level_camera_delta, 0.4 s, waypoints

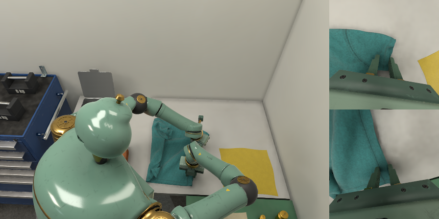R 116 1112 597, 1 100 4, 98 0 -22, 24. L 180 1114 800, 26 89 37, 82 -1 -57, 27. Base. Camera 1131, -1 74 68, 100 1 0

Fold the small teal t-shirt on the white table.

R500506500500500500494 L500502500500500500498 B500500500
